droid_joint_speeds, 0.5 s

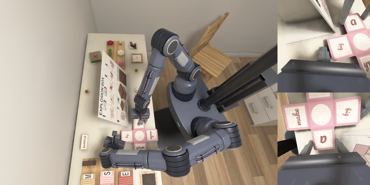R joints -17 44 -3 114 -13 19 133, 417 -42 34, 8 26 -96, 96 -28 0, 75. L joints -5 74 4 51 7 73 63, 569 6 22, -32 -47 -82, -83 56 0, 0. Torso joints 532. Base. Camera 567 146 923, -22 -39 -89, -94 32 9

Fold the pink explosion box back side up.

[-0.20, -0.01, -0.10, -0.08, -0.07, 0.22, 0.18, 0.34, 0.00, 0.01, 0.00, 0.00, 0.00, -0.01, 0.00, 1.00, 0.001, 0.000, 0.000, 0.000]
